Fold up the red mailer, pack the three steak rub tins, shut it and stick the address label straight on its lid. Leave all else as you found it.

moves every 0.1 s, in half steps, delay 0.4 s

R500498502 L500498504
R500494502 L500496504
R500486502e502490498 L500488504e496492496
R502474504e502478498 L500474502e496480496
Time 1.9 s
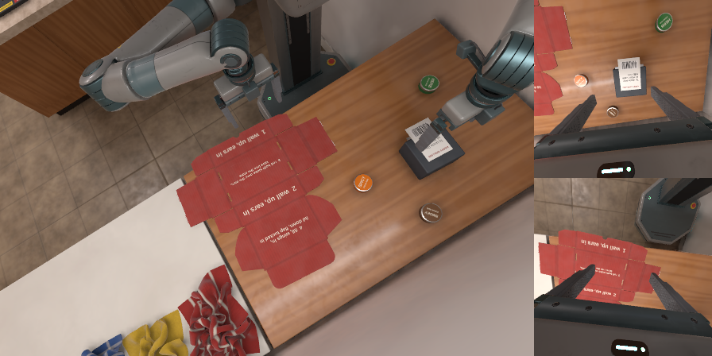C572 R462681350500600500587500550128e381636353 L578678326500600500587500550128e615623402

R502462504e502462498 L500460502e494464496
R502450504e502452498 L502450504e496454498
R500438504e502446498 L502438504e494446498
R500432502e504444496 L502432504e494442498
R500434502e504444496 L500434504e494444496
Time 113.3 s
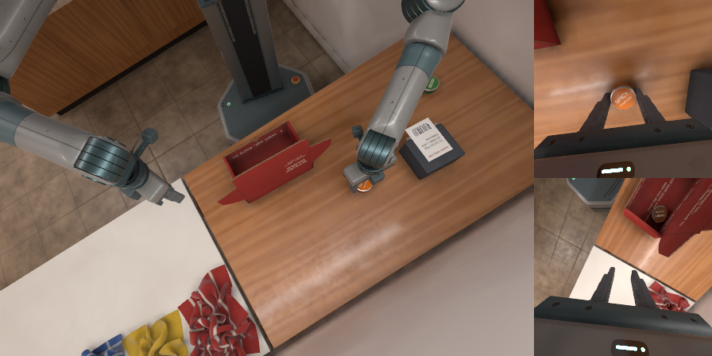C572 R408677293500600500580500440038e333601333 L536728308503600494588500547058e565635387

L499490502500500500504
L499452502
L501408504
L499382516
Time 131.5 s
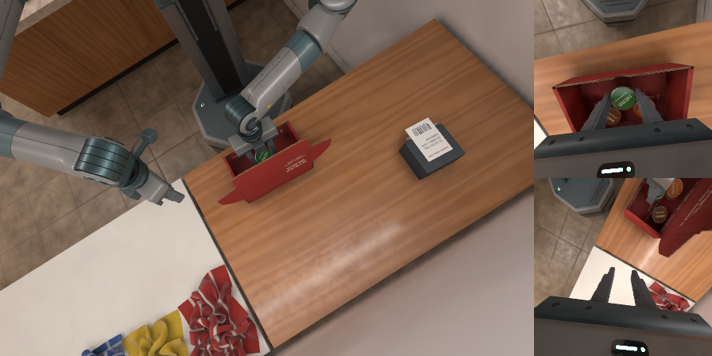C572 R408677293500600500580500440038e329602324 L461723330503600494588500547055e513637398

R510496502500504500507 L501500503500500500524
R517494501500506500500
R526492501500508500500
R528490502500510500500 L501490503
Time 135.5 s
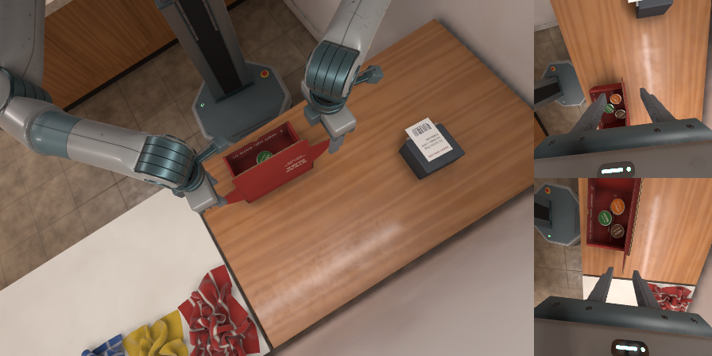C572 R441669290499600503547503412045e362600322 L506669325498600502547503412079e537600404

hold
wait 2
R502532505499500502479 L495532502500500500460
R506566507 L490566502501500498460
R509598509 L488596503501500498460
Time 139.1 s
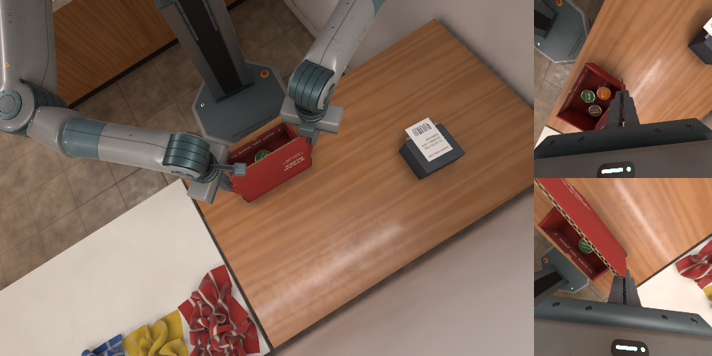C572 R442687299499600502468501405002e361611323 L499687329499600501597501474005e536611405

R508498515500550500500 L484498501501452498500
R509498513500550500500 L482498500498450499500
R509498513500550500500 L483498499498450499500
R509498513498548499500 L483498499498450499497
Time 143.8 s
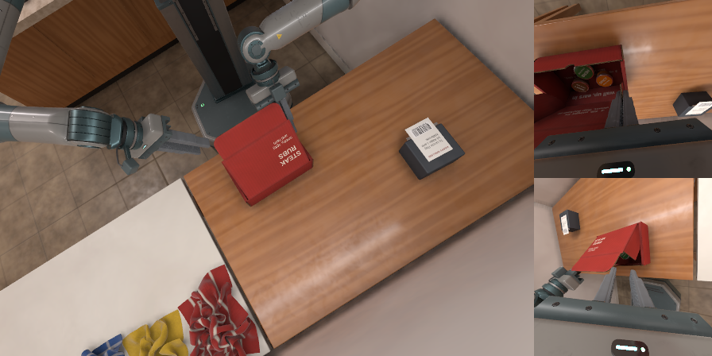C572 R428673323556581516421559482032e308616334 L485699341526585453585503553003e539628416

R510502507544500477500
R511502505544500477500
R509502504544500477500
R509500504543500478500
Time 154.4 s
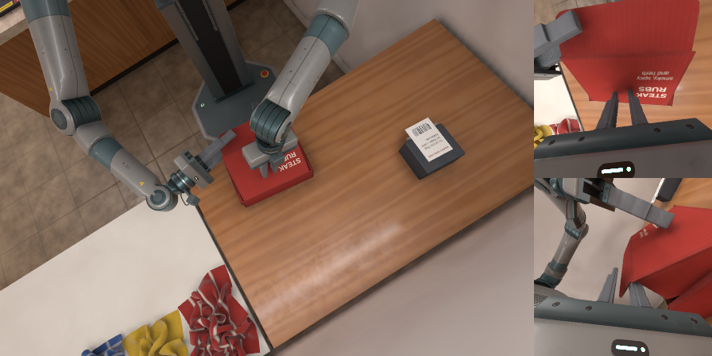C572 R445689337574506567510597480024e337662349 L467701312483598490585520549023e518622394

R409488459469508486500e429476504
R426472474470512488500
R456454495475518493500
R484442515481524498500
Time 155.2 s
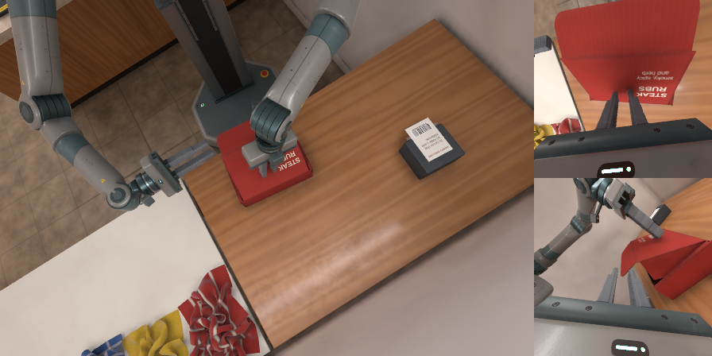C572 R427685329584512553516588455024e315659353 L467700313482598490585520549022e519622394

R604520560452500489500 L501504503
R594540555452500489500
R580556546452500489500
R559564530451500490500
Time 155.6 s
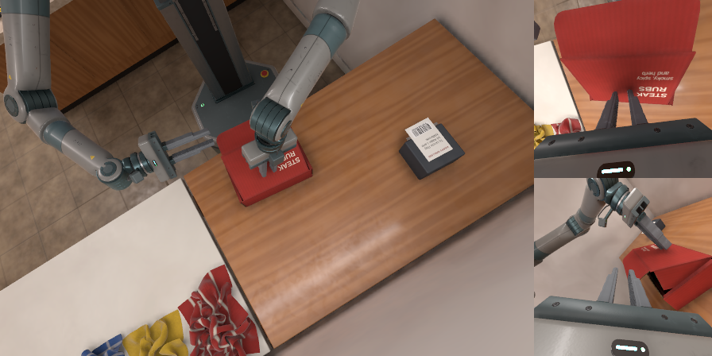C572 R433678334589517541512579440024e305656358 L467700313483598489585520549022e519622394

R544564514450500490500
R529558496450502490500
R521550483450502490500
R518540471450502490500
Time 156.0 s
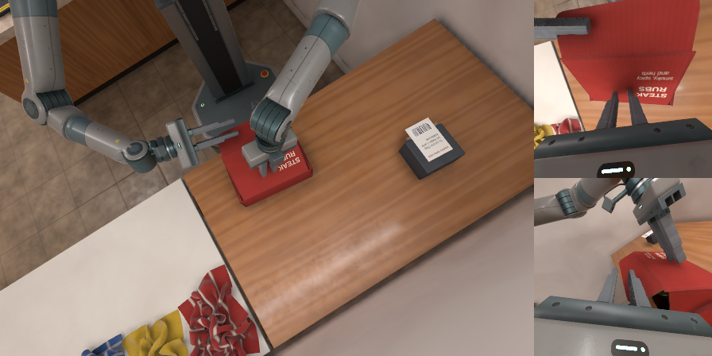C572 R448685343591522536517559421024e312663359 L467701313482598490585520549022e519622394

R518532466453500491500
R515522474466500493500
hold
L500500504
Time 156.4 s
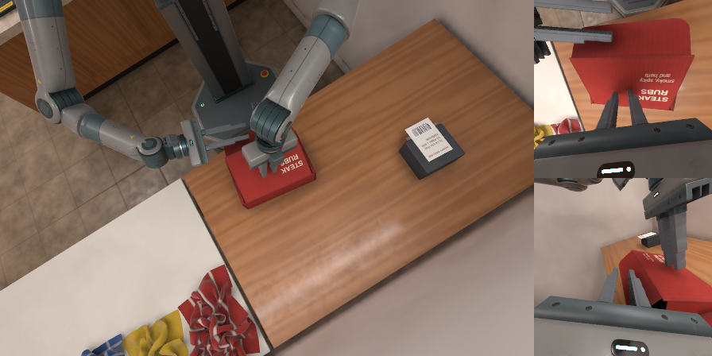C572 R453694342592526529519534408023e316668363 L467701313482598490585520549022e519622394

hold
R501498498
hold
L508492484496504503500
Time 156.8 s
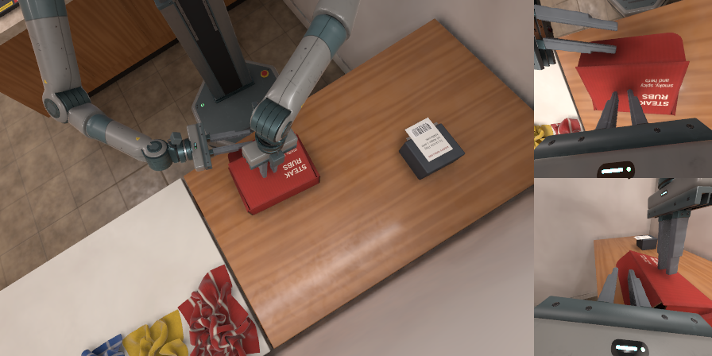C572 R455698338593527525521516404023e319671365 L467701313483598489585520549022e519622394

L521480446491512505500e476488480
R501492498 L534482408485514508500e459490470
R503486499 L541498384483510508500e433496460
R501478498 L539528394483504508500
R503474499 L531552415
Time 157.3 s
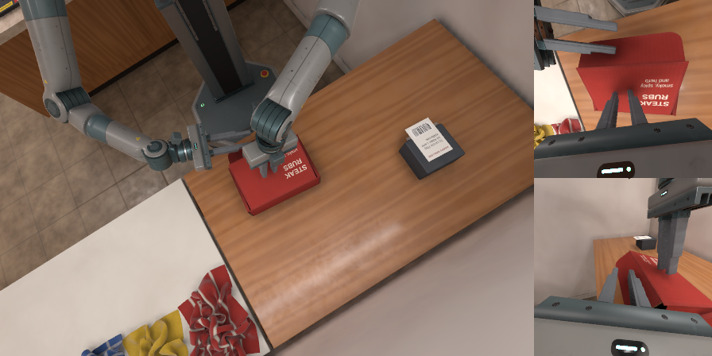C572 R455698338593527524521515403024e319671365 L467701312482598489585521548022e519622394

R503472499 L522570448490500502500
R504472497 L510580478
R504472495 L502576501
R505472494 L494562517
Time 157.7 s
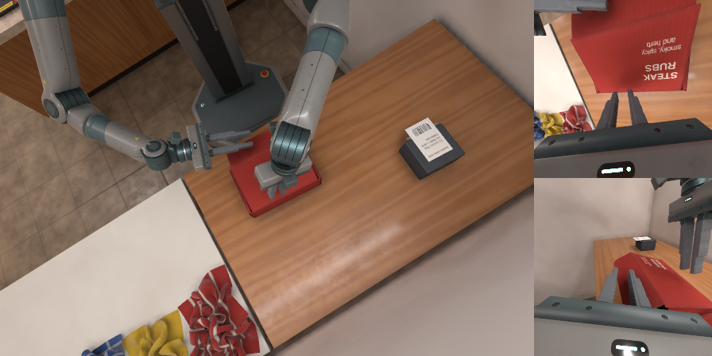C572 R455697338593527524521516403024e319670364 L473700296477596483587528541022e511622389

R504476495 L492540521
L494522517
hold
hold
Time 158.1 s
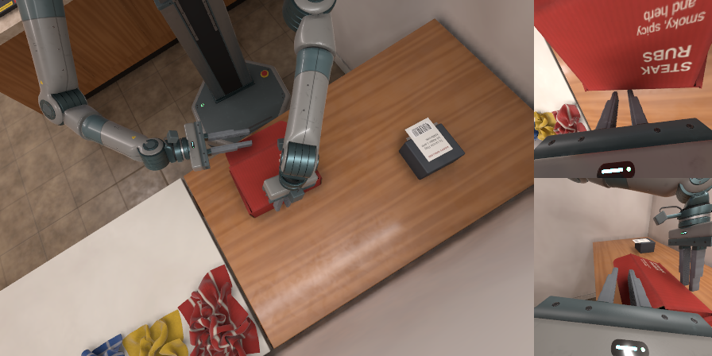C572 R455692337593527524521516403024e318669362 L475714290475595480586531540022e500628386

hold
hold
R496506514 L499498506500500500538
R490516522
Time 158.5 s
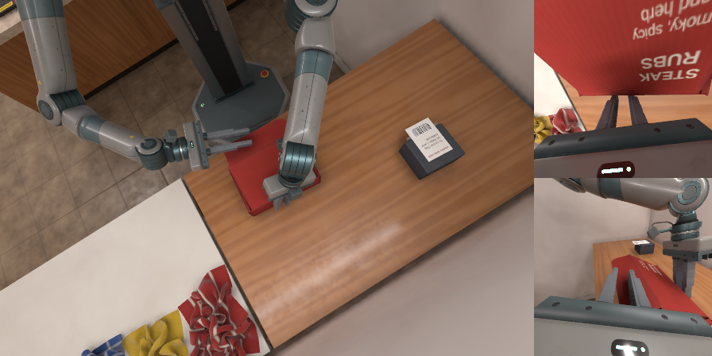C572 R456690336593527524521516403024e318667361 L474718291476595479586531540022e500631387

R490530522
R496540509
R508534493
R513524482
R516510476
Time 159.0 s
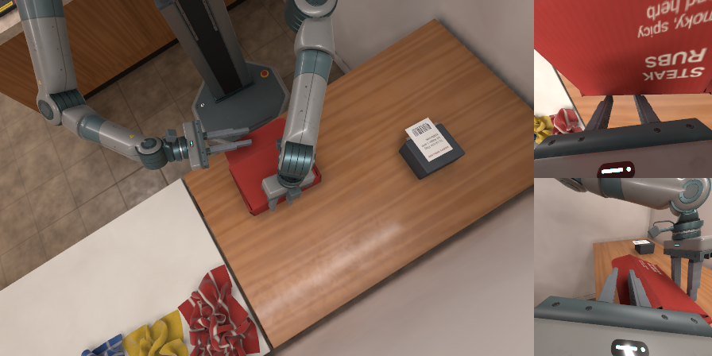C572 R455690337593527524521516403024e318668362 L473717291476595479587530540060e500631387

R515502472
R515498472
R515498474
R511498481
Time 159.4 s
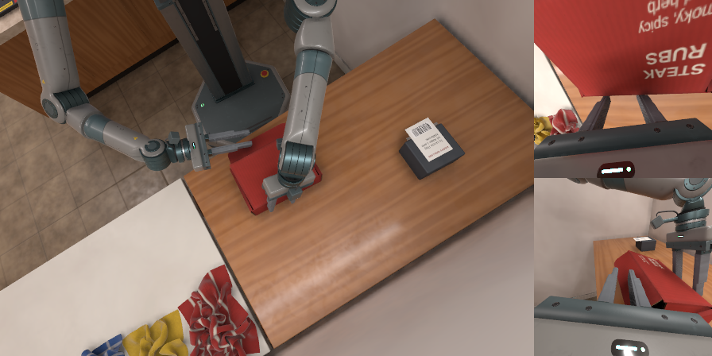C572 R455696337593527525521516403023e319670364 L474718292476595479587530540060e500631388

R508498488
hold
hold
hold
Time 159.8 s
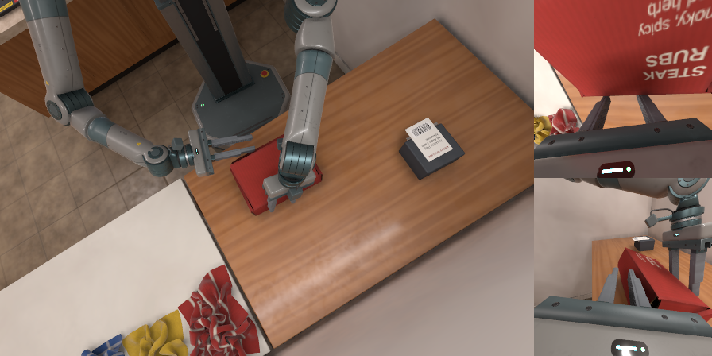C572 R457697333593527525521516404023e322670362 L474718291476595479587530540060e500631388

R504502495489502495500
R505506494478502490500
R504516497473502487500
R500524500473502487500
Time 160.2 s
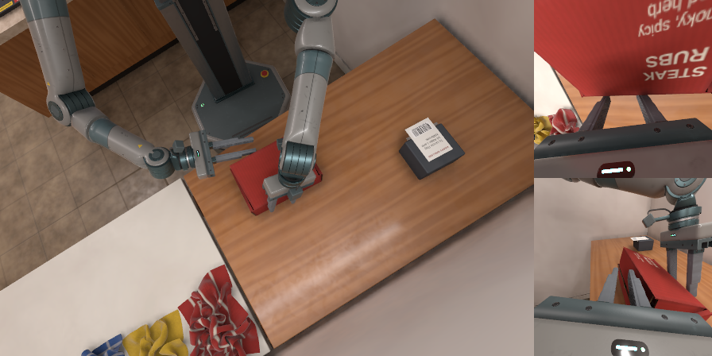C572 R457697332593527525521516404023e323670362 L474718291476595479587530540060e500631388

R498530504478502490500
R497532505480502491500
R497532507484502492500
R497532507487502494500
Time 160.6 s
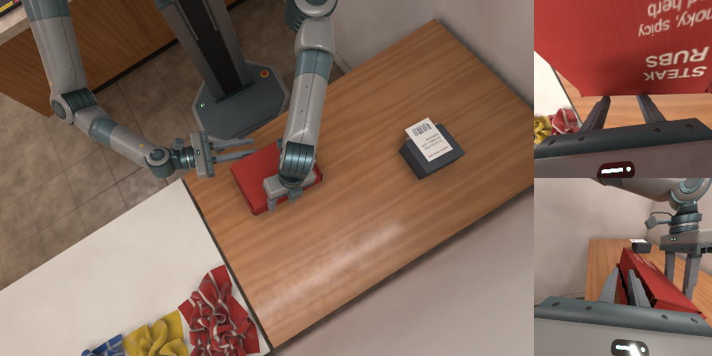C572 R458698332594524522522505403023e324672364 L474718291476595479587530540060e500631388

R499524506491502496500
hold
hold
hold
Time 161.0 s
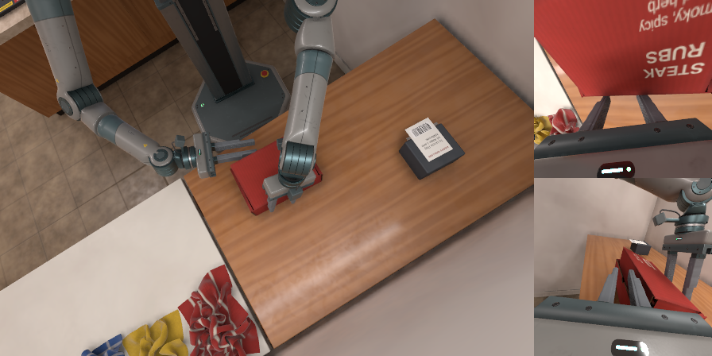C572 R457703333596521520522493403023e324676370 L474718291476595479587530540060e500631388

hold
L504454502502500501462
L505414503504498500500e524452491
R501498498 L501386522507498499500
L490392555511498496500
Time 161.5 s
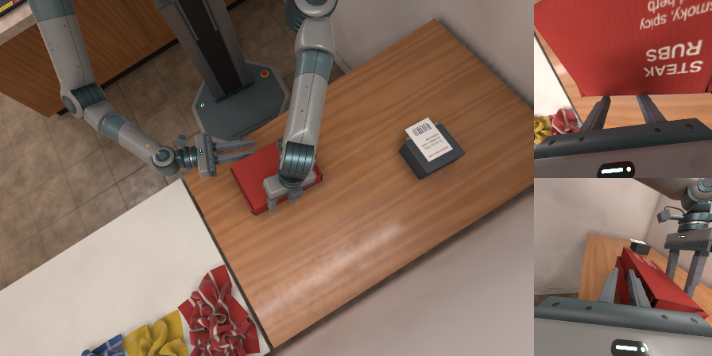C572 R457706334596521519521490403023e325678372 L474718291476595479587530540060e500631388

L475418590513500495500
L469446609514498493500
R498496508 L467484608514498493500e552492531
R492494516 L469514594513498495500e533504524
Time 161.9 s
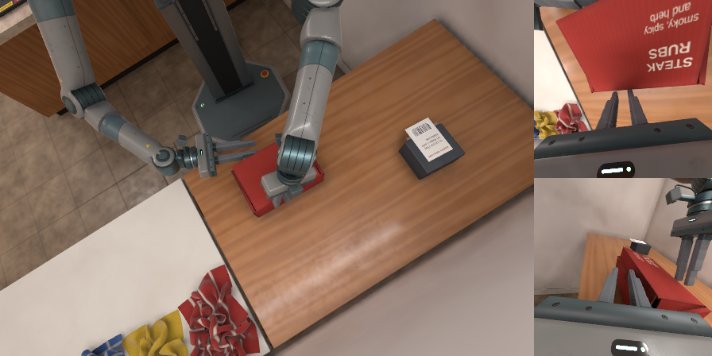C572 R457706334596521519521490403024e325679372 L475706292477595481586529541022e505626387

R483488527 L478530565
R470478535 L487534538
R458462533 L494532517
R451448528 L498532510
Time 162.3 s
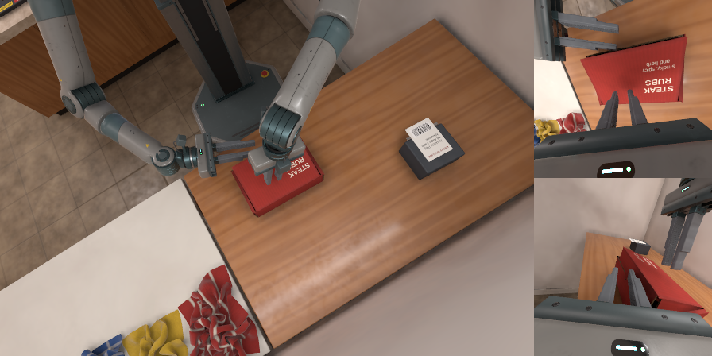C572 R457706334596521518521490403024e325678372 L470699308481597488587523544022e518621393

R460452519 L498536510
R473462511 L498536508
R485474508 L499530506
R490480507 L500522504
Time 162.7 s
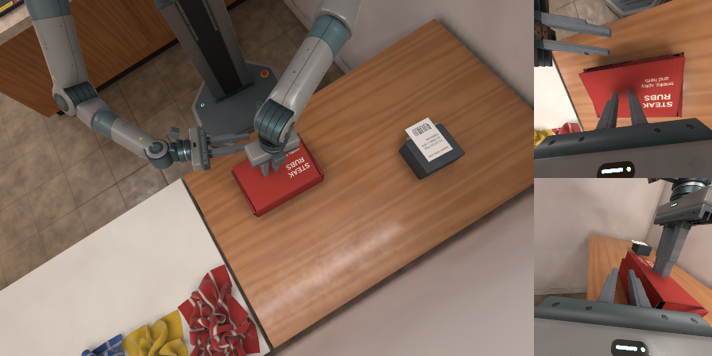C572 R452702339596521518521490403024e318677374 L468704314481598490587521545022e520623395

R493480506 L500512504
R493482506 L501500503
R493480506 L504460495
R494482504 L509416486
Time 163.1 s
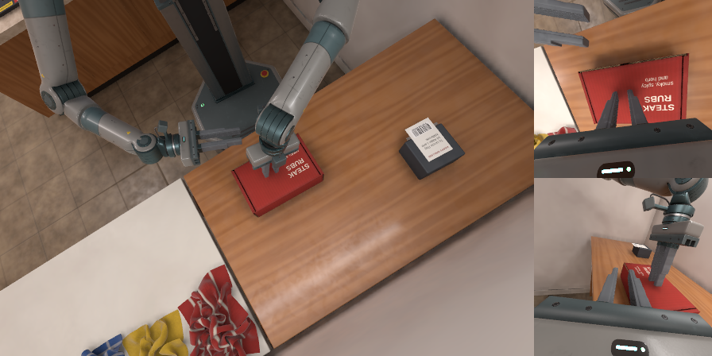C572 R447696340596521518520490403024e311674374 L467709315482598491587521545022e518626396

R493480506 L513376477e510432483
R493482506 L515368478e508426482
R494486504 L511400485
hold
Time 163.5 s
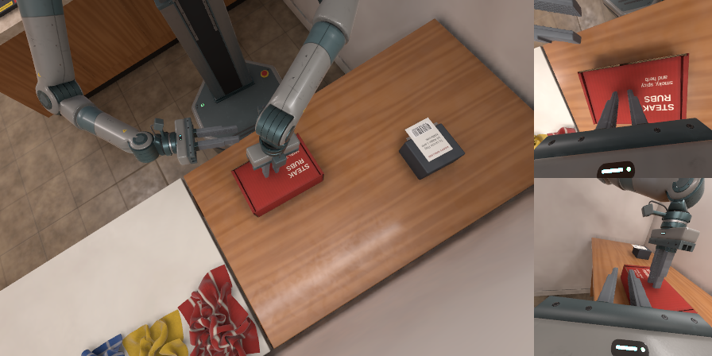C572 R445694341596521518521490403024e309673374 L468708314482598491587521545022e518626395

R501496503
hold
hold
hold
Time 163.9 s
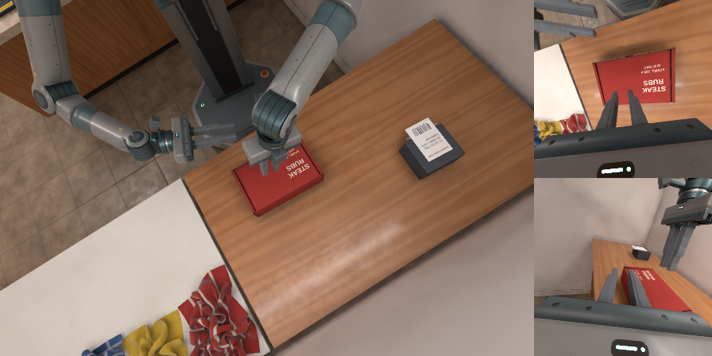C572 R444691341596521518521490403024e307671373 L470689311481598491587521545022e520616393

hold
L501496503
R500498504
hold
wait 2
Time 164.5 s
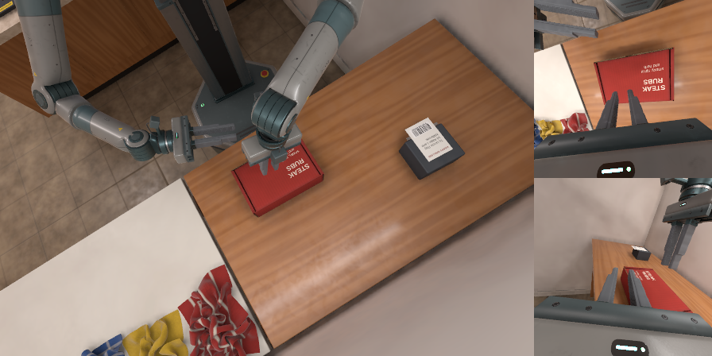C572 R444691341596521518521490403024e307671373 L470688311481598491587521545022e520614393

R525490494509496513540 L530504516491490505510
R547482485519494526540 L558512527481480509500
R562476472523494540540 L583518539474470512500
R564482468523496544519 L590518544472468513500
R556486466523498546500 L590516544472468513500e594532615
R546492464523502546500 L588516543472468513500e586530618
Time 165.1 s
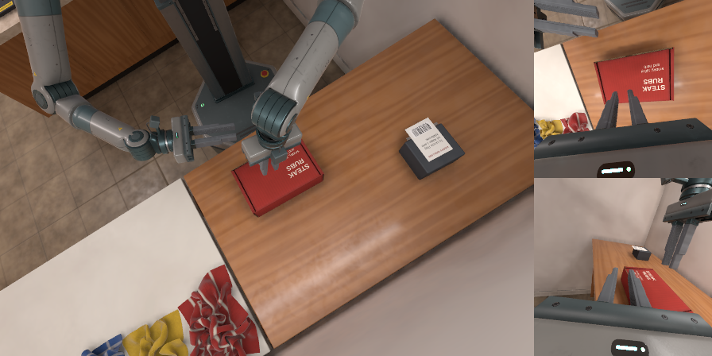C572 R445691341596521519521492403035e307671373 L470688311481598490586521546031e521615394

R540494461523506546500 L588514543472468513500
R537498460520510547500 L588514543472466513500
R533498458518514546500 L590514544472466513500
R528500458516518545500 L591516542472468513500
